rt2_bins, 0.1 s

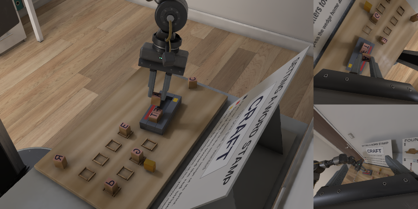R 445 -202 479, 79 52 -34, 41 -85 -34, 110. L 583 116 105, -8 -28 -96, -98 -17 13, 23. Camera 836 -460 680, -29 65 -70, 92 38 -3

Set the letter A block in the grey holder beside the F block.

0 128 128 128 128 128 128 0 130 130 126 128 129 118 255
